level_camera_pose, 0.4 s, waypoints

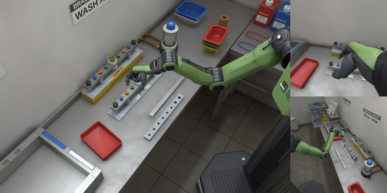R -40 977 825, -34 87 -37, -73 0 68, 35, tips 15 12 124, 15 81 126, 7 44 74, -10 41 66. Base. Camera 1183, 1 79 62, 100 -1 0
R490744456466587463427500568035t500500500i500500500m500500500r500500500 B500500500

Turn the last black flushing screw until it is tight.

done
